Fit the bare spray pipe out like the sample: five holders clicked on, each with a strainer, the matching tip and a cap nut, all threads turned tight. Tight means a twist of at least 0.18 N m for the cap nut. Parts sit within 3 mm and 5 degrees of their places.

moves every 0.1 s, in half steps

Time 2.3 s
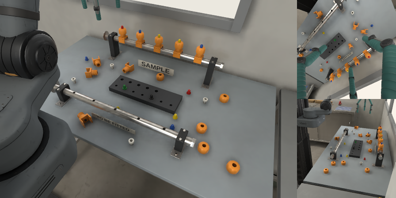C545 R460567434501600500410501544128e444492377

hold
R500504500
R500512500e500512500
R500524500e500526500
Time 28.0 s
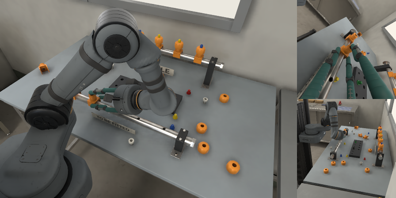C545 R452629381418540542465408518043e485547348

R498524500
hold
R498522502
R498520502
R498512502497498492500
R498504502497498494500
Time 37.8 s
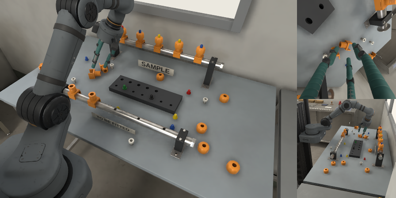C545 R445629441455589497461478411055e452550391

R500500500500500500500
hold
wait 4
R498506500
R498512500
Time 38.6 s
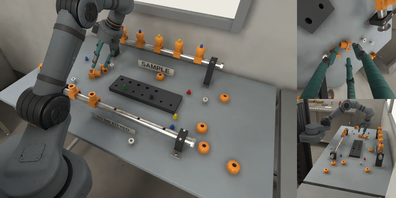C545 R444630441455589497461478411055e452550391

R498526498
R496536499
R492538499
R490532500
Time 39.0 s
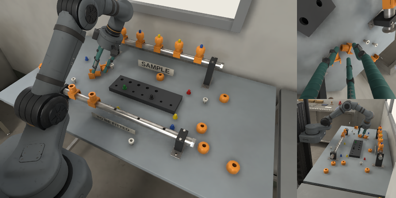C545 R443637441455589497461477411054e452552393

R490526500500500500500
R490522500500500500475
R494514499
R498506500
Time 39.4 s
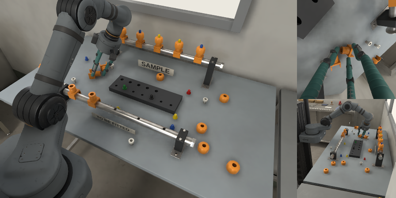C545 R441641440455589497461477411048e451553393

hold
R500500500
hold
hold
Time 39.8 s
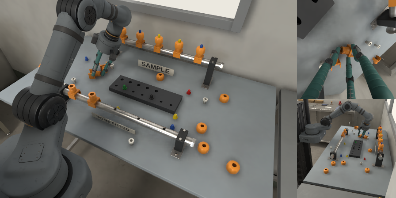C545 R441641440455589497461477411044e451553393

hold
hold
R500490500
R500474500
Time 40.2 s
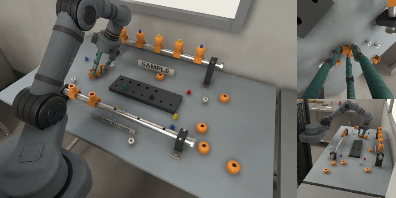C545 R441639441455589497461477411043e451553393

R501448496
R508426489497500496500
R526420472494502487500
R543428451490506477500
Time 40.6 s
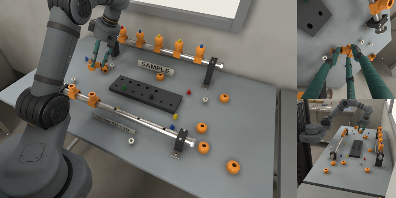C545 R445624436461592496458479412043e449546388

R560450430487508468500
R572472418484508462500
R576488415483508458500
R578498415483508456500e461474457
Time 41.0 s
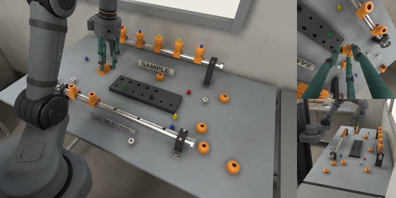C545 R461618419489599489446484417043e444536376

R578502413485510456500e459478458
R577502411487510455500e461480455
R580500413487510455500
R580498413489510455500
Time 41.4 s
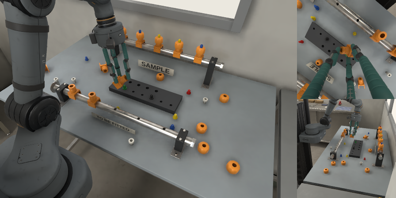C545 R478618399520596480437497423043e436532366

R580498413489508455500
R578498413491508455500
R578498413491510453500
R578498413493510453500
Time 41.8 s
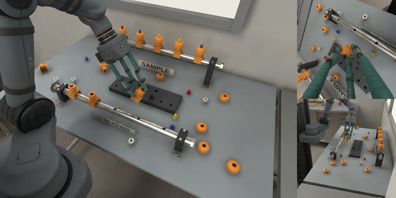C545 R495617380549583472433515427043e430529358

R578496413495508454500
R576496413495506454500
R574496416495506454500
R567496423496506458500
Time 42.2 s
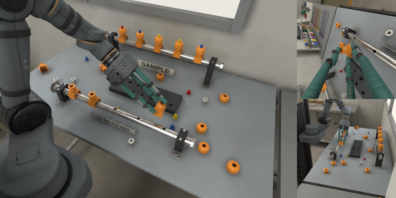C545 R512616361572561467438535429043e430529355

R555498439497504466500e522516511
R541498453498502474500e517520507
R522500470500500484500e512512502
R510502486499500492500e504512501
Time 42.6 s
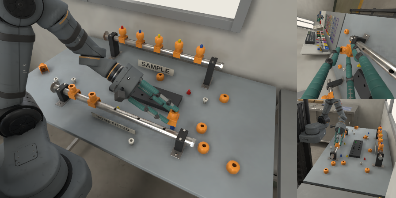C545 R519616353581548466444544430043e434532356

Re500508502
R500500498
hold
hold
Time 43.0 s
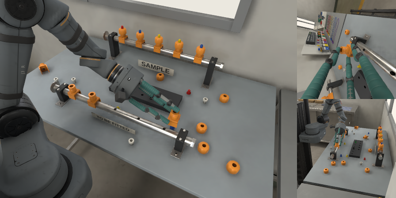C545 R520616352581548465444544430043e434532356

hold
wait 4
R494504499500502500500
R488510498500504500500
R477520495500506500500
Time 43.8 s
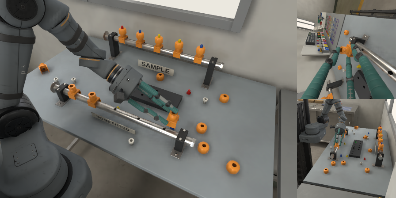C545 R518617352580548464443544430043e434533357

R470530492500508500500
R472532492500508500500e503522520
R481530495500506502500e502522514
R489524496e508512511
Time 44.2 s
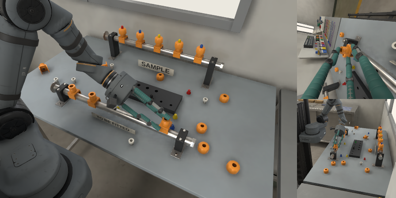C545 R513624351578547459439544434043e434537361

R496522499503500504500e509508507
R498522500e509510507
R500528500501500508500
R500528500501500508500
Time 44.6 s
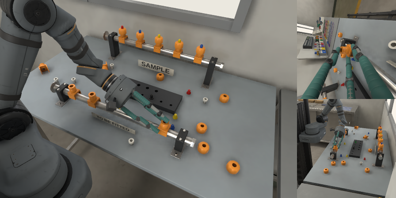C545 R512627351578548460439544434043e436538363

R500526500
R498522500
R500524500
hold
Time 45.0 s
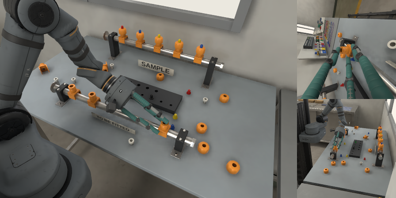C545 R512628351579546459440545434043e437540364

R500522500
hold
R500520500
R500510500501500508500
R500502500
R500496500499500506500
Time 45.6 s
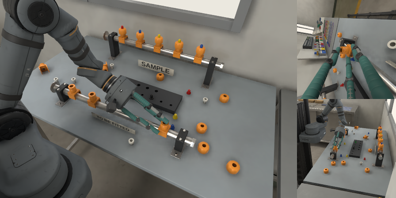C545 R512628351578547459439544434043e437539363

R500494500500500502500
R500494498500500500500
hold
hold
